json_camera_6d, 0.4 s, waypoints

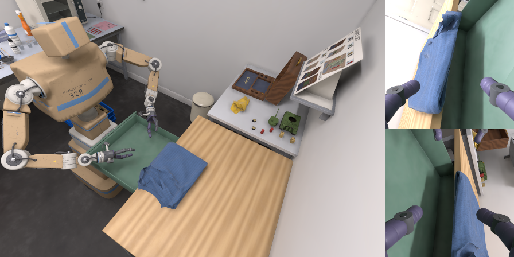R -357 140 1126, 86 -9 50, 41 -45 -80, 63, tips 0 -40 146, 0 39 147. L -250 24 1228, 19 88 -44, -57 46 68, 70, tips 0 44 146, 0 -43 147. Base. Camera 1795, 10 -65 -75
{"right": {"position": [-0.357, 0.140, 1.126], "rotation": [-0.296, -0.890, 0.347, 0.409, -0.447, -0.796], "gripper": 0.063, "thumb": [0.000, -0.040, 0.146], "index": [0.000, 0.039, 0.147]}, "left": {"position": [-0.250, 0.024, 1.228], "rotation": [-0.801, -0.117, -0.587, -0.567, 0.462, 0.682], "gripper": 0.070, "thumb": [0.000, 0.044, 0.146], "index": [0.000, -0.043, 0.147]}, "base": [0.000, 0.000, 0.000]}

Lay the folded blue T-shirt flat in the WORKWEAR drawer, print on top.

{"right": {"position": [-0.287, 0.178, 1.126], "rotation": [-0.291, -0.890, 0.350, 0.411, -0.447, -0.795], "gripper": 0.062, "thumb": [0.000, -0.040, 0.146], "index": [0.000, 0.039, 0.147]}, "left": {"position": [-0.218, 0.072, 1.224], "rotation": [-0.886, -0.129, -0.445, -0.452, 0.448, 0.771], "gripper": 0.070, "thumb": [0.000, 0.044, 0.146], "index": [0.000, -0.043, 0.147]}, "base": [0.000, 0.000, 0.000]}
